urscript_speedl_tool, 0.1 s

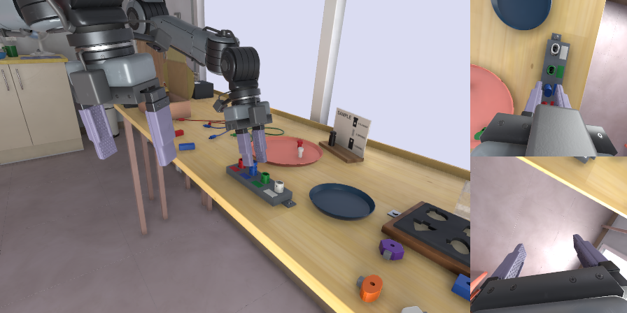R -136 148 350, 11 99 5, 93 -8 -36, 94. L 47 256 564, 17 95 -27, -83 -1 -56, 27. Base. Camera 312, 1 41 91, 100 -1 0

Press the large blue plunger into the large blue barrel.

speedl(in_tool([0.000, 0.000, 0.000, 0.00, 0.00, 0.00]), a=5) # right
rq_move(0) # right
speedl(in_tool([0.000, 0.000, 0.000, 0.00, 0.00, 0.00]), a=5) # left
rq_move(181) # left
set_base([0.000, 0.000, 0.00])
